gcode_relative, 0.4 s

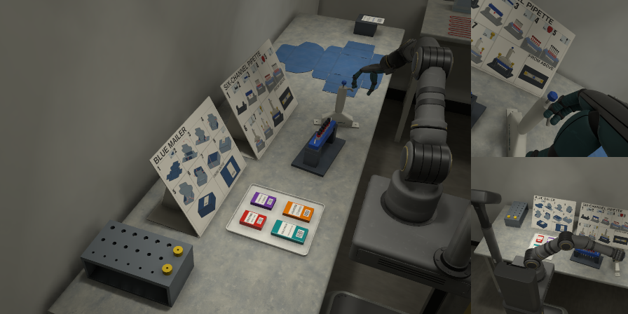R 288 -493 186, 12 14 -98, 91 -41 6, 48, tips 13 10 105, 20 71 106, 5 71 105. Base. Camera 172 975 991, 30 -72 -63, -92 -39 2

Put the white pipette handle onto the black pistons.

G91 G1 X20.0 Y-3.9 Z17.8 A0.9 B0.8 C-15.9 S38.5
M100 (thumb) 0.0 1.9 0.0
M100 (index) 0.0 -1.1 0.0
M100 (middle) 0.0 -1.6 0.1
